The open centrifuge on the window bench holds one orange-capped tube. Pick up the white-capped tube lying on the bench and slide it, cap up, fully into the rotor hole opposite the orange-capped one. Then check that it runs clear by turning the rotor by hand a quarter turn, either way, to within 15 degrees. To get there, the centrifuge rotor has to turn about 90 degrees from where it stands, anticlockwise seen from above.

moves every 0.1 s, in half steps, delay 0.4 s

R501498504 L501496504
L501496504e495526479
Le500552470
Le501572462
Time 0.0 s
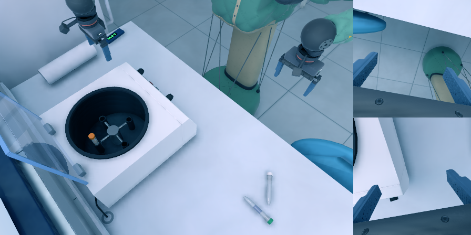C559 R417672433500600500433500574110e412636558 L592679393500600500433500574110e711612435

R500496502 Le498576460
Le497572462
Le495572464
L501496504e493568467
Le491568467
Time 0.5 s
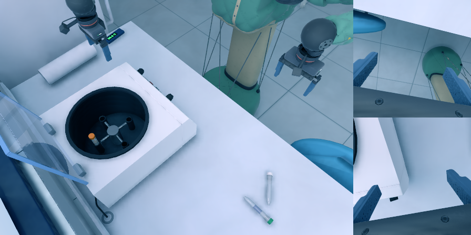C559 R417672433500600500433500574110e412636558 L592679393500600500433499574110e713620432

Le489566467
Le488562469
Le488554473
Le486552474
Le486546476
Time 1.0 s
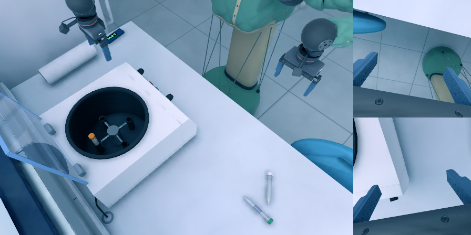C559 R417672433500600500433500574110e412636558 L592679393500600500433500574110e714634427

Le484544476
Le487536480
Le485534480
Le487532482
Le483532480
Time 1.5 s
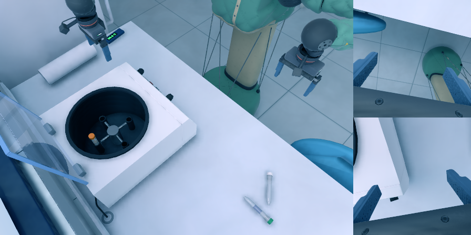C559 R417672433500600500433500574110e412636558 L592679393500600500433500574110e713645424

hold
R501496504 Le488526484
hold
Le486520484
hold
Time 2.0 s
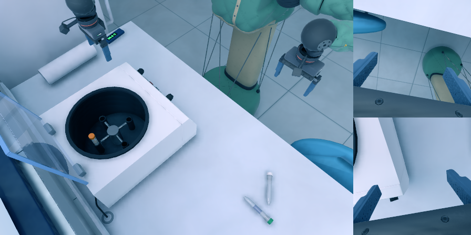C559 R417672433500600500433500574110e412636558 L592679393500600500433500574110e712651422

Le488518486
hold
Le490520485
hold
Le490514487
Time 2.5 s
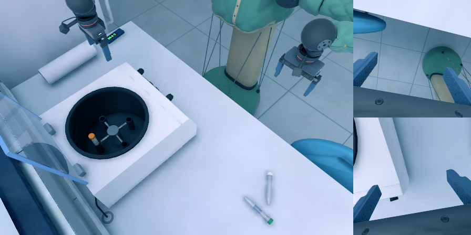C559 R417672433500600500433500574110e412636558 L592679393500600500433500574110e711655421

hold
Le488514486
hold
Re505506481 Le488514488
hold
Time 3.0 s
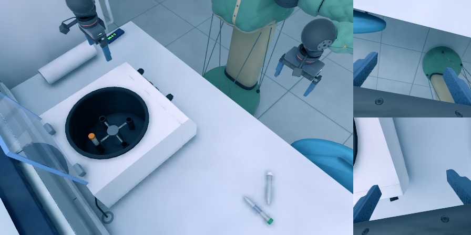C559 R417672433500600500433500574110e412636558 L592679393500600500433500574110e711658420

hold
Re504506483 Le488510490
hold
hold
Le490508489
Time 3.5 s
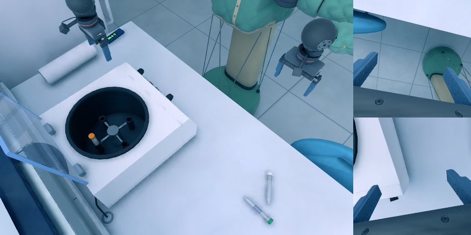C559 R417672433500600500433500574110e412636558 L592679393500600500433500574110e710660419

hold
hold
Re504504483 Le490508489
hold
hold
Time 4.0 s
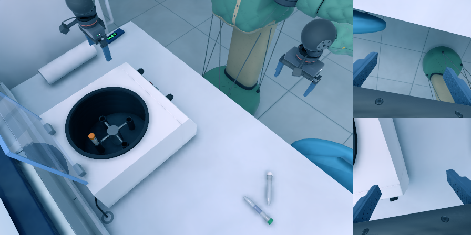C559 R417672433500600500433500574110e412636558 L592679393500600500433500574110e709663418

Le489508493
hold
Re504508483 Le489508492
Re506496483
hold
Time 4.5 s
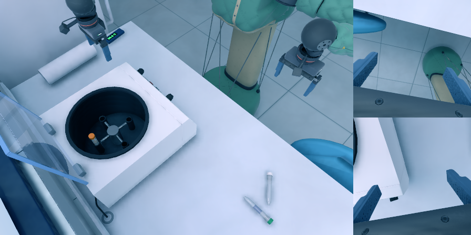C559 R417672433500600500433500574110e411636558 L592679393500600500433500574110e709664418

hold
Re505506481 Le491504491
hold
hold
Re505506481 Le491502493
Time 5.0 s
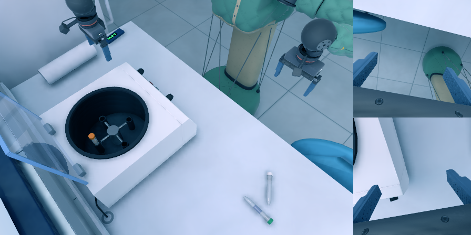C559 R417672433500600500433500574110e412636558 L592679393500600500433500574110e708666417

hold
hold
hold
hold
R512494488 L494504475500492500460
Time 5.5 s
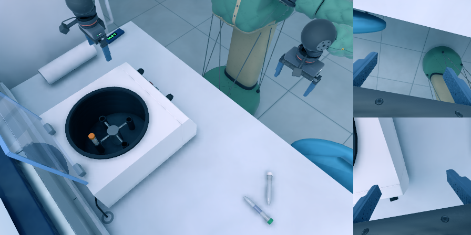C559 R417672433500600500433500574110e412636558 L592679393500600500433500574110e708668417

R524492470 L486514445500484500460
R534492455 L483522422500480500460
R539490448e533496431 L481526410498476500460
R543486445e536492430 L478526406498474500480
R543484445e540496426 L479524408498474500500
R541488448e542500425 L477522410498474500500
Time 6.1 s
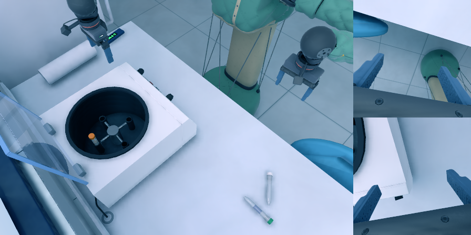C559 R421671428500600500433500574110e413636555 L590681385500600501427500569080e706667416

R541488446e546500425 L477524408498476500500
R542486443e550500424 L479526408498476500500e453460468
R544486443498498500500e553502422 L479530408498474500500e451458467
R543488445e554502426 L481534412496476501500e447462469
R544486443e560504425 L479540412496476501500
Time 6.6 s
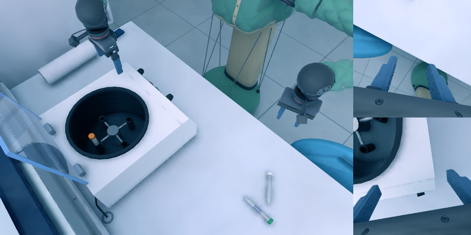C559 R432669412500600501433500574110e421633540 L584689359500600501413500550050e699660410

R543486445e564502422 L481550422498478500500
R541486446e568502424 L484560432498482500500
R537488450 L488572447498486502500
R536488456 L493580465498490502500
R528490468 L495570482
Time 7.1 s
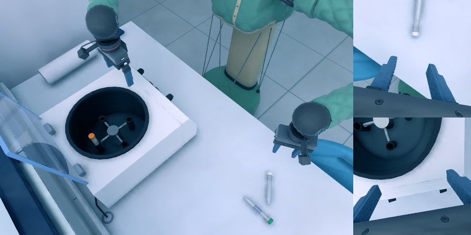C559 R443666396500600500432500574110e433631524 L579700334501600500404500530050e688652403

R521490477 L497550492498498500500e471514484
R511494490 L498524498
R504496499
L499496504
hold
